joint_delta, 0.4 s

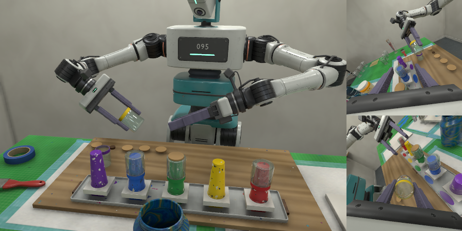R joints 59 56 -51 87 -59 86 -19, 465 -189 217, -12 77 -63, 68 -40 -62, 56. L joints 82 43 -90 93 -42 34 -79, 532 -17 249, 15 -91 -39, -96 -4 -28, 76. Torso joints 347. Base. Camera 1232 147 562, -90 -22 -37, -24 97 0

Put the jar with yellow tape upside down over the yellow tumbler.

R372428547542622312513494 L268584708491657643165500 B500500500
